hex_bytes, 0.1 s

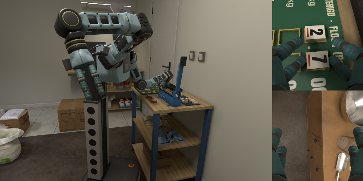R -123 148 491, 37 91 -20, 22 -30 -93, 112, tips 19 -66 131, 19 66 131, -19 66 131, -19 -66 131. L 286 425 1695, -12 70 70, 99 -1 17, 46, tips 19 31 131, 19 -31 131, -19 -28 130, -19 28 130. Base. Camera 468, 1 27 96, 100 -2 0

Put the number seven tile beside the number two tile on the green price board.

8008008008008008000008008008008008008008008008008008008008257FC7D280080080096480080080080080080080080080080080F800800800800
